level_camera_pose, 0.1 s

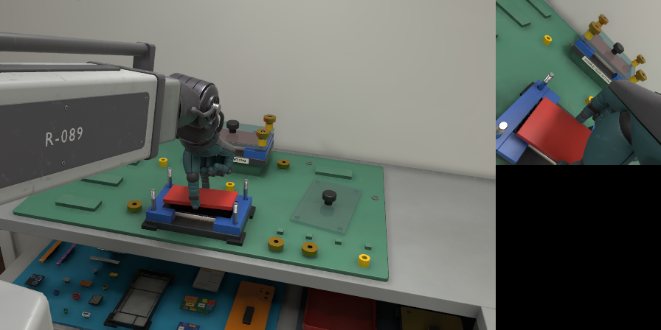R -59 467 763, 2 100 -8, 21 8 98, 30, tips 14 10 123, 15 78 123, 7 33 70, -8 29 64, -17 31 57. Base. Camera 536, 3 47 88, 100 -5 0
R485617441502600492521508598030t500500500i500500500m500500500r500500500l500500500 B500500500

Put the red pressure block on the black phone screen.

R485617441502600491521508597015t501512498i501486499r500500499l500500501
